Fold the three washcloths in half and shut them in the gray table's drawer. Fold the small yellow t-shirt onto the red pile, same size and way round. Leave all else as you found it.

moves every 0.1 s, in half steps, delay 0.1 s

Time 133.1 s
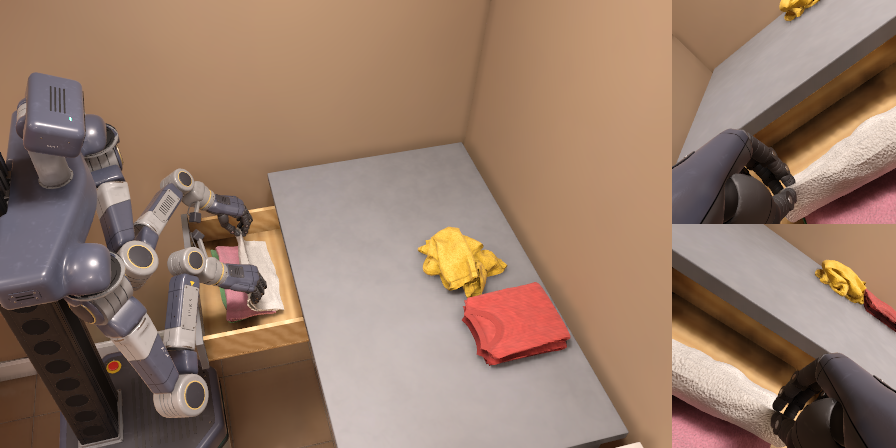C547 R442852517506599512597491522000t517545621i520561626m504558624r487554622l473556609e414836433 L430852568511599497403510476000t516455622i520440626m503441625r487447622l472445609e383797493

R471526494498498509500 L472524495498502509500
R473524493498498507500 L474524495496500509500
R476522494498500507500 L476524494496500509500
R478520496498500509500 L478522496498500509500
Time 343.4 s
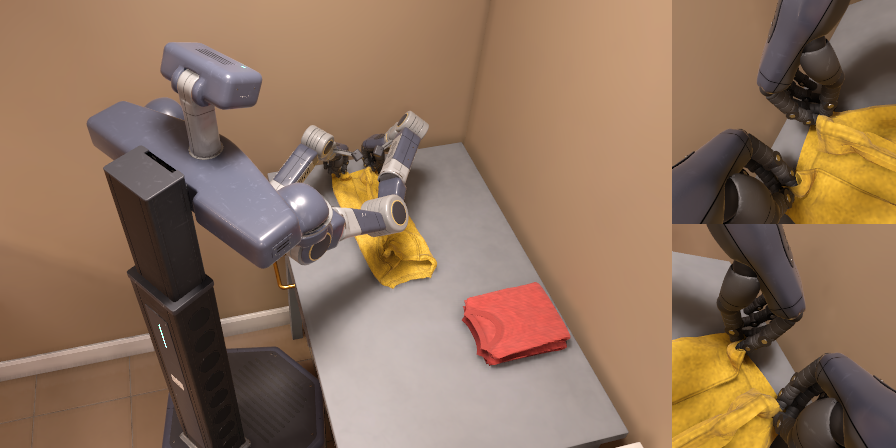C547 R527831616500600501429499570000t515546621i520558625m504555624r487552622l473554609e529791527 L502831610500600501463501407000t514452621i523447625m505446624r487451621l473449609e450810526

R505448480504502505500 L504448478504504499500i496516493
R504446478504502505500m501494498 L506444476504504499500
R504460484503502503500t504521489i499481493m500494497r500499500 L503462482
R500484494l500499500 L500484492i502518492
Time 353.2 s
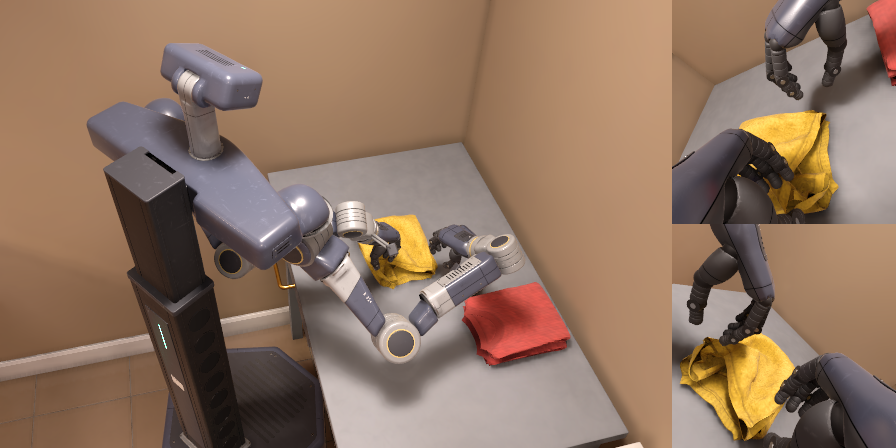C547 R565817519485596524451472582030t515525624i521570625m504569625r487569622l472572609e530804449 L528819519496600496427494432029t515475624i521431626m504431625r487431621l472429610e442804507

R497454482491526496500 L479456535499520502500
R497454482491526496500 L479458537499520502500
R498456484493524496500 L479458537498522501500
R496458485493524496500 L477460538498522501500
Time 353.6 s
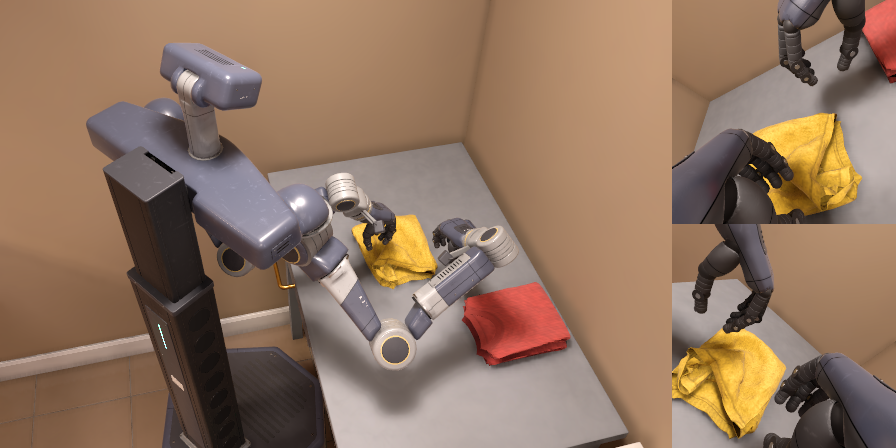C547 R565806514493598519469479593030t515525624i521570625m504569625r487570622l472572609e528802444 L523808528494600495416492447030t515476624i521431626m504431625r487431621l472429610e444804509

R493460483491526496500 L478462539501520502500e515490502
R491466482491528498500 L478468539500518500500
R487472483494530500500 L476474542501518498500
R485476483494530500500e485494477 L475478544501520496500
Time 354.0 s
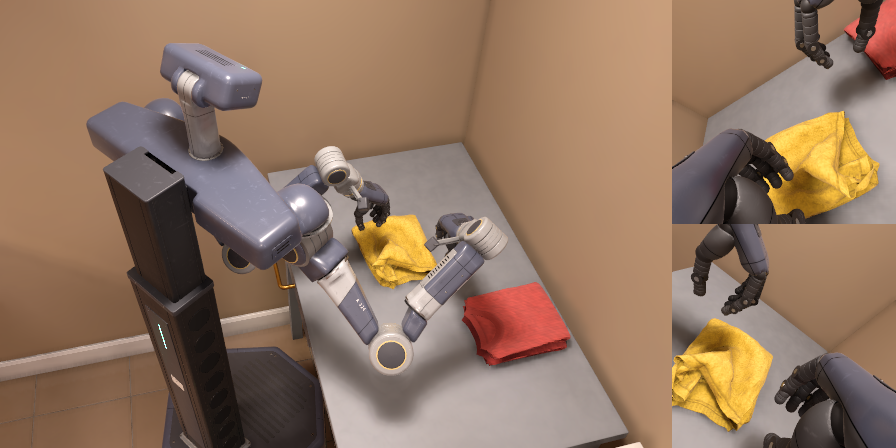C547 R564800511497599515487485598030t515525624i521570625m504569625r487570622l472572609e526801440 L520802536494600497410493458030t515476624i521431626m504431625r487431621l472429610e446803511

R483478482492530500500 L473478545501520496500
R483480482492530502500 L473480545501518498500
R483480482492530502500 L475480544501518498500
R483480482492530500500 L475480544501518496500
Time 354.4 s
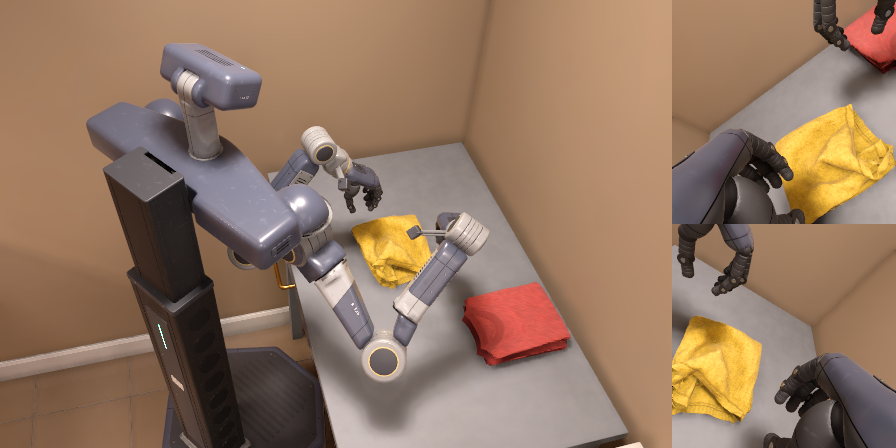C547 R561796507499600509510491599030t515525624i521570625m504569625r487570622l472572609e523800436 L514798545496600498404495471030t515476624i521431626m504431625r487431621l472429610e449803514

R483480482492530500500 L475480544501518496500
R481480483492530500500 L473482545501520498500
R483480482492530502500 L473480545501520498500e524486518
R483478482492528502500 L475480544501518496500e525476508
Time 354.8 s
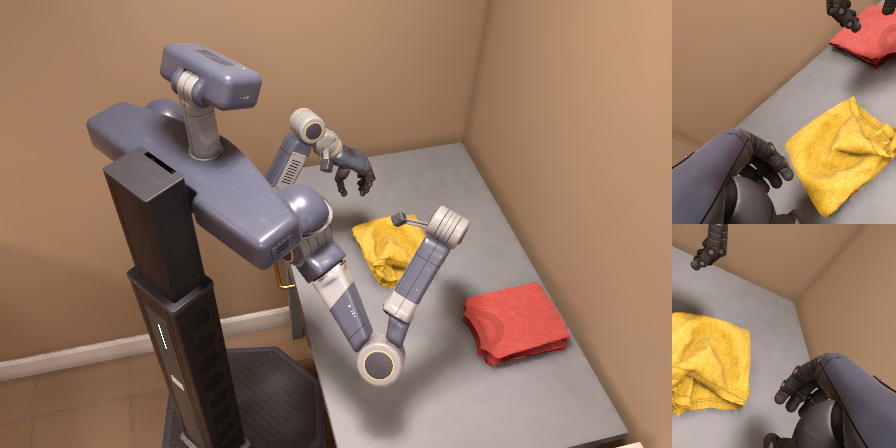C547 R558792503500600503533497595030t515525624i521570625m504569625r487570622l472572609e522797432 L509794556498600499401498486030t515476624i521431626m504431625r487431621l472429610e454802519

R483480484494526500500 L476480542501518496500e526472503
R489488489496518499500 L484488525e517480501
hold
hold
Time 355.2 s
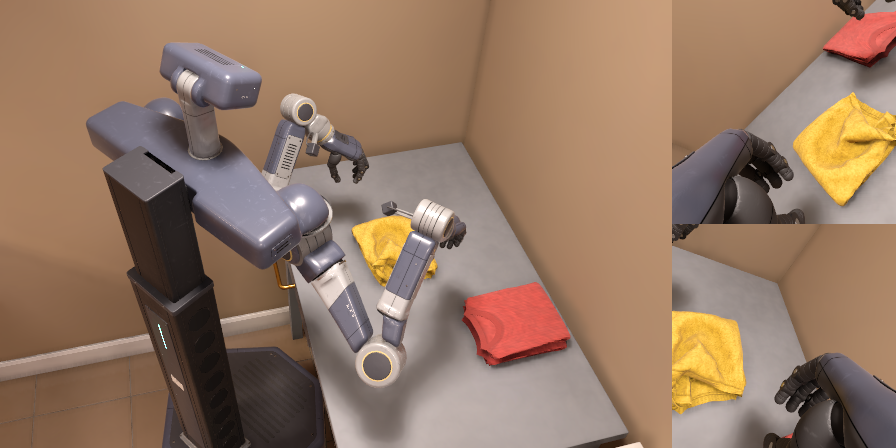C547 R556789500500600500545500589030t515525624i521570625m504569625r487570622l472572609e522794430 L507791561500600500400500494030t515476624i521431626m504431625r487431621l472429610e457797520

hold
hold
L496500501 B500501496
B499502488
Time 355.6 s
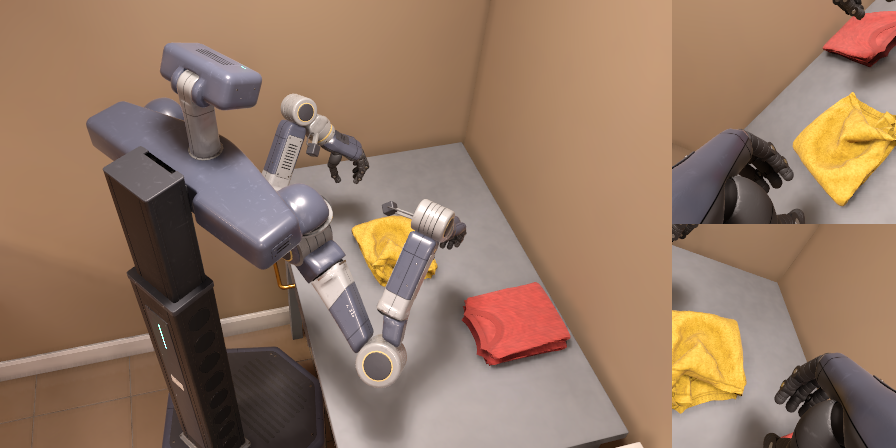C547 R556789500500600500545500589030t515525624i521570625m504569625r487570622l472572609e522794430 L507792561500600500400500494030t515476624i521431626m504431625r487431621l472429610e457797520

B498503479
B497504472
B497506464
B497507457
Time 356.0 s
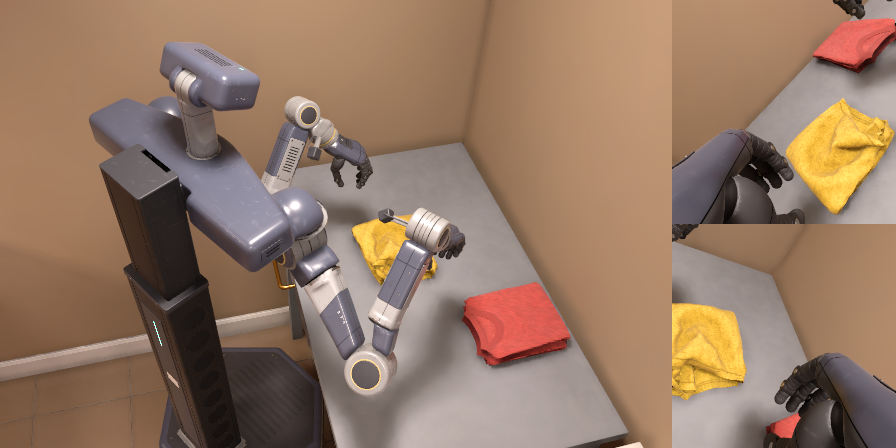C547 R553789489500600500552500585030t515525624i521570625m504569625r487570622l472572609e513794423 L509792555500600500400500502030t515476624i521431626m504431625r487431621l472429610e457798518

L496498501 B496508450
B495509444
B495510437
B495511432
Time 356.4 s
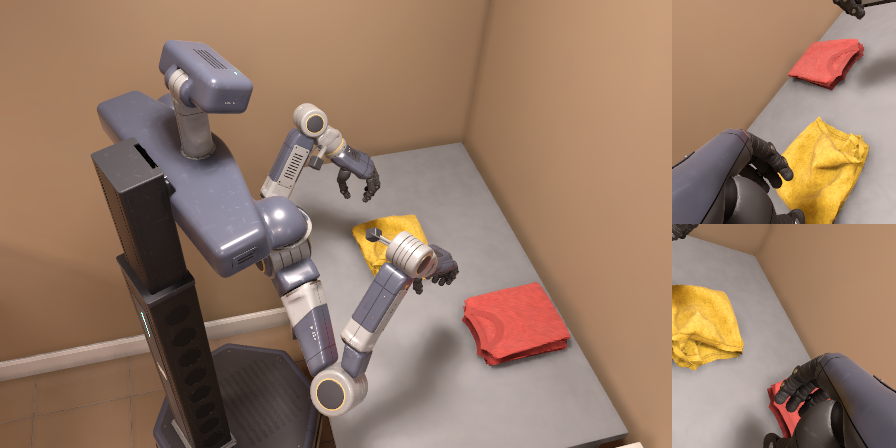C547 R544789467500600500568500573030t515525624i521570625m504569625r487570622l472572609e495794411 L514791539500600500402500522030t515476624i521431626m504431625r487431621l472429610e455797514

B494512428
B494512425
B494512422
B494513420
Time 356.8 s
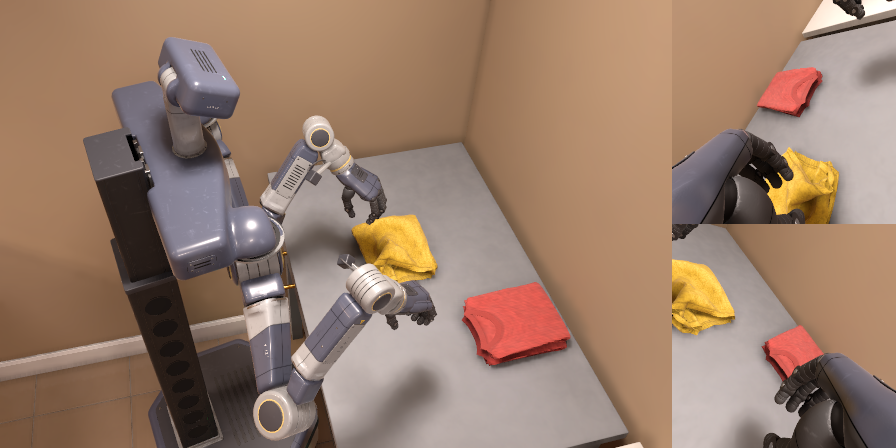C547 R530789446500600500581500558030t515525624i521570625m504569625r487570622l472572609e467794400 L515791523500600500409500541030t515476624i521431626m504431625r487431621l472429610e452797509

B494513418
B494513418
B494513419
B494513421
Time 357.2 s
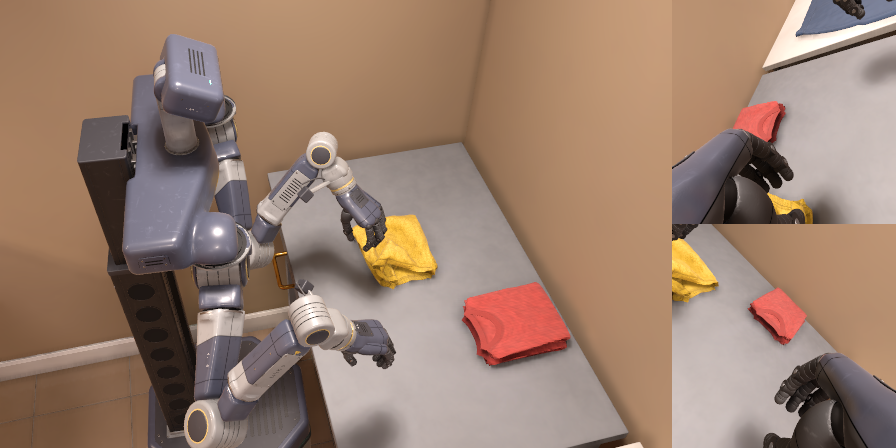C547 R507789425500600500593500536030t515525624i521570625m504569625r487570622l472572609e435794396 L512791503500600500422500562030t515476624i521431626m504431625r487431621l472429610e447797505

B494513423
B494512425
B494511429
B495510434
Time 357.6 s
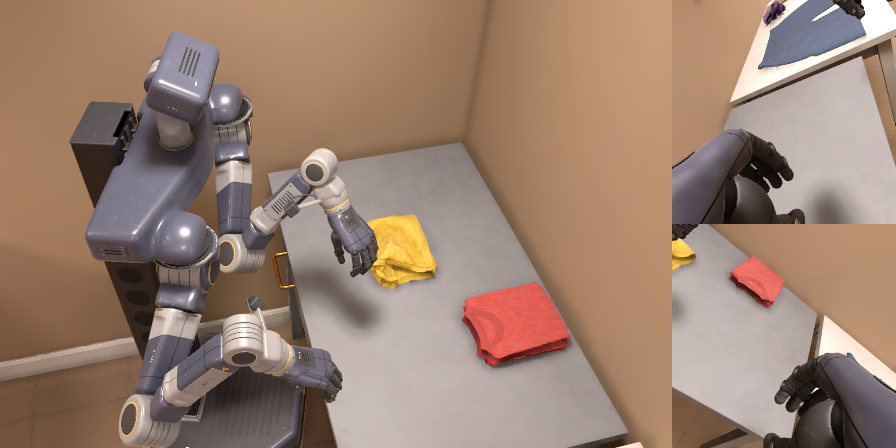C547 R482789411500600500599500514030t515525624i521570625m504569625r487570622l472572609e405794399 L505791486500600500438500579030t515476624i521431626m504431625r487431621l472429610e442797503

B495510440
B496509446
B496508452
B497506459
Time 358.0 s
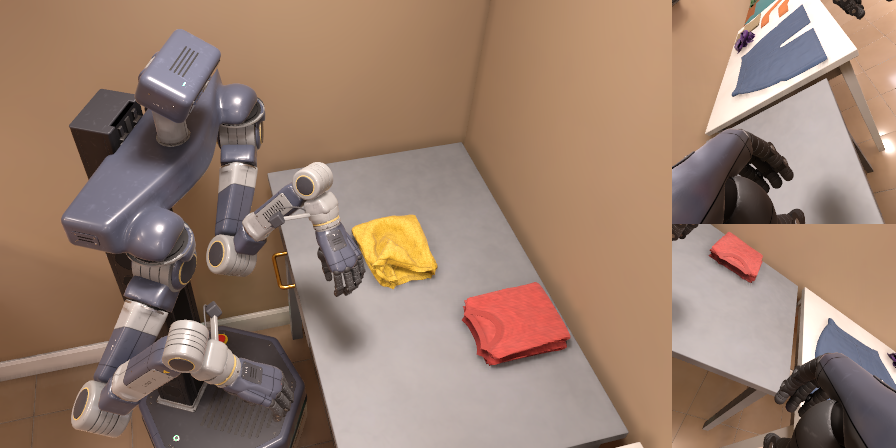C547 R462789404500600500600500497030t515525624i521570625m504569625r487570622l472572609e385794406 L497791475500600500452500588030t515476624i521431626m504431625r487431621l472429610e439797502

B497505467
B498504475
B498503482
B499501490
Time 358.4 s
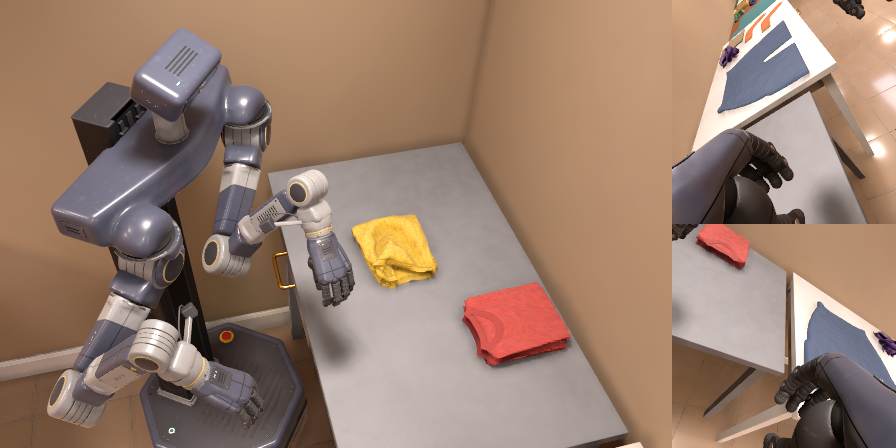C547 R452789402500600500599500489030t515525624i521570625m504569625r487570622l472572609e375794410 L492791469500600500460500592030t515476624i521431626m504431625r487431621l472429610e437797501

hold
hold
hold
hold
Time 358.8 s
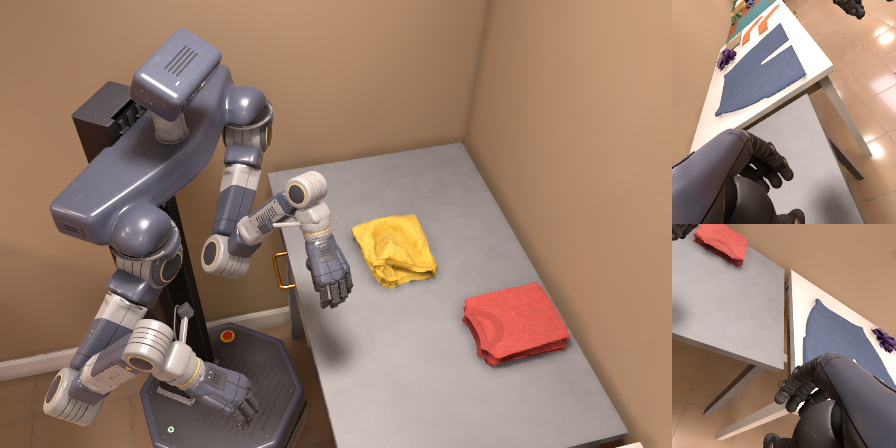C547 R451789402500600500599500488030t515525624i521570625m504569625r487570622l472572609e374794411 L492791469500600500460500592030t515476624i521431626m504431625r487431621l472429610e436797501

hold
hold
L502498501
L509496502498500499500
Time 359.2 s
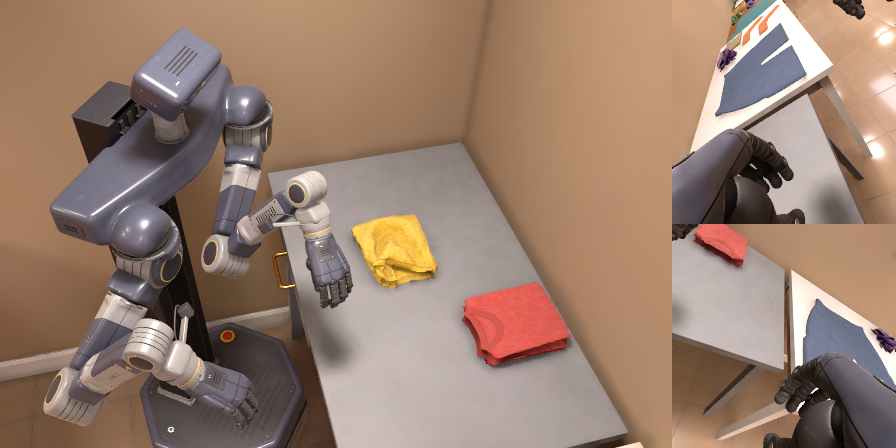C547 R451789402500600500599500488030t515525624i521570625m504569625r487570622l472572609e374794410 L493791469500600500460500592030t515476624i521431626m504431625r487431621l472429610e437797501

L517492501497500497500e518502499
L526490503496500495500e529504500
L532488503496500495500e535504499
L537486504496500493500e539504499
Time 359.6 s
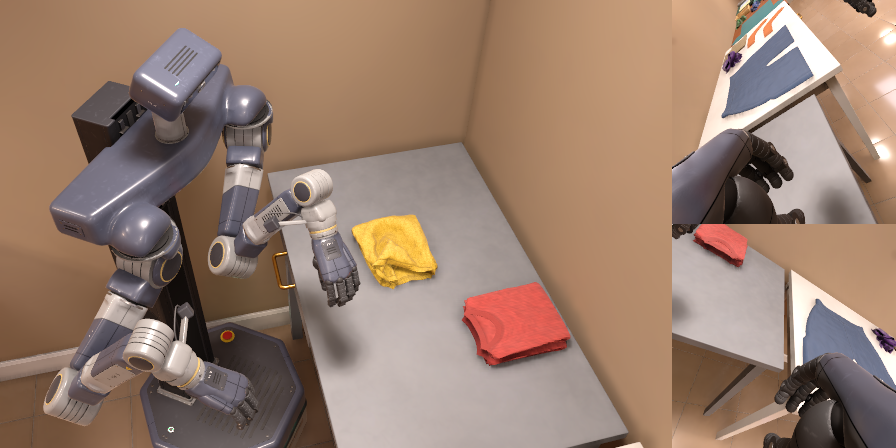C547 R451789402500600500599500488030t515525624i521570625m504569625r487570622l472572609e374794411 L498789469503600498460503592030t515476624i521431626m504431625r487431621l472429610e442798501

L543484507495500491500e546504502
L550482509493500491500e553506504
L555482512495500491500e558506507
L560484514495500489500e561506512
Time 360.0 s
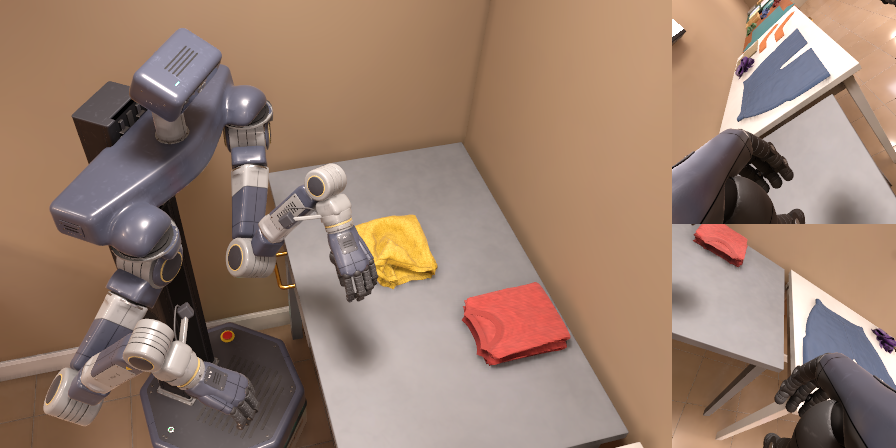C547 R451789402500600500599500488030t515525624i521570625m504569625r487570622l472572609e374794411 L511785470511599494461510591030t515476624i521431626m504431625r487431621l472429610e454799502

L564484520495500489500e567508519
L565484525497502488500e573508523
L569486531499502488500e575506529
L570488536499500490500e575508537
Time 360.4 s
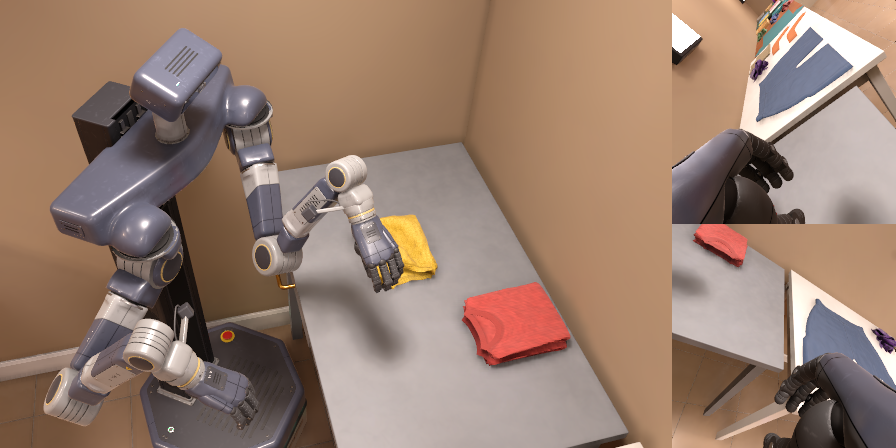C547 R451789402500600500599500488030t515525624i521570625m504569625r487570622l472572609e374795410 L524783474518598492463514592030t515476624i521431626m504431625r487431621l472429610e469800507

L570492543499500490500e575508545
L570496549502500491500e573508552
L568498556502500493500e571506559
L565502563502500493500e566506565
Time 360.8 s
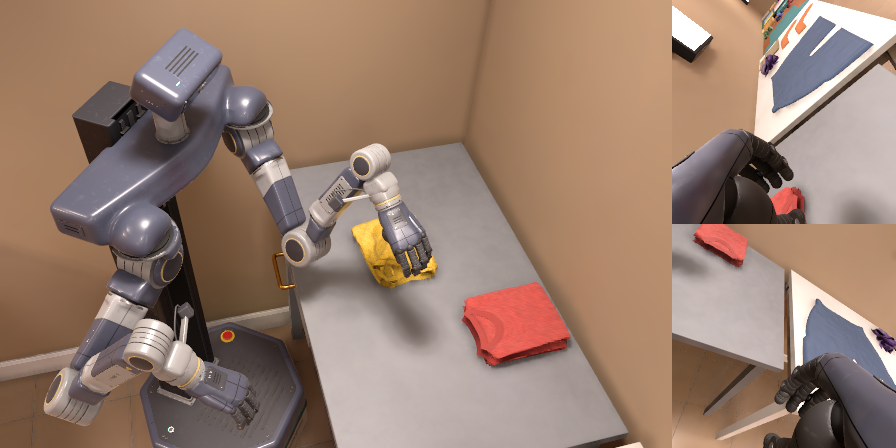C547 R451789402500600500599500488030t515525624i521570625m504569625r487570622l472572609e374794411 L540782485524597494464515592030t515476624i521431626m504431625r487431621l472429610e486802518

L563508568503500495500e559508571
L559512571504500499500e555506576
L555514576504500501500e548506582
L548518582504500501500e540506584
